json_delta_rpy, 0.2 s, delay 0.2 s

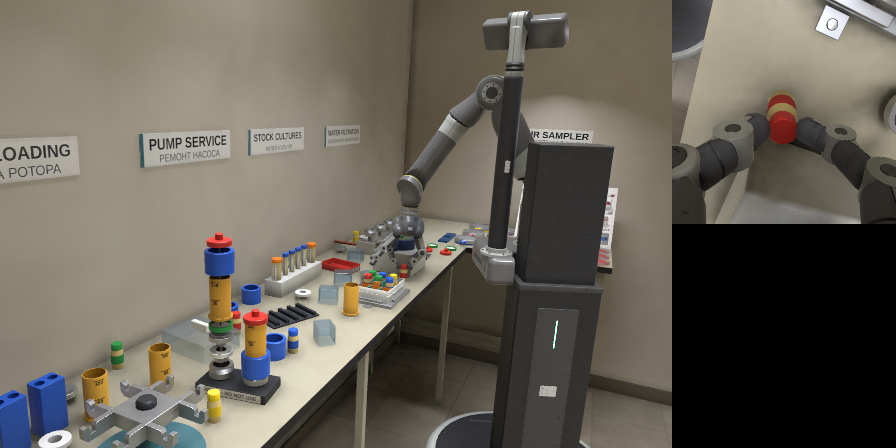R 234 393 68, 0 4 -100, 6 100 4, 19, tips 0 -23 176, 30 109 169, 0 19 178, -30 111 168. Base. Camera -1536 546 595, 97 5 -22, 6 -100 3

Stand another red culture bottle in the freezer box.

{"arm": {"position": {"x": -5.1, "y": 2.2, "z": 21.7}, "grip": 0.03, "index": {"index_x": 0.0, "index_y": -1.7, "index_z": 1.0}, "ring": {"ring_x": 0.0, "ring_y": -4.8, "ring_z": 1.8}}}
